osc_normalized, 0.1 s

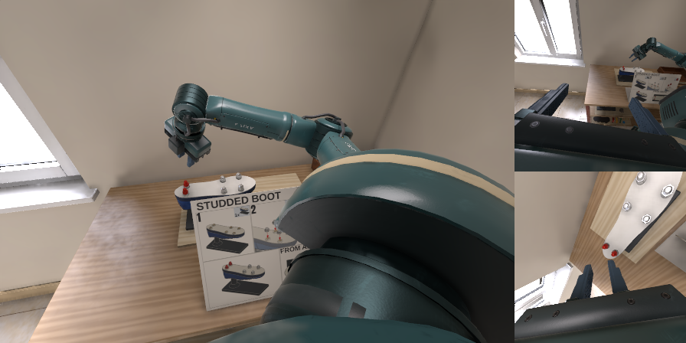R 525 -344 304, 49 -11 -87, -87 -4 -49, 28. L 266 311 600, 64 -62 -45, -74 -66 -13, 110. Base. Head -54 38. Camera 80 -70 633, 46 -64 -62, -81 -59 0

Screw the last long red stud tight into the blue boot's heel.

done
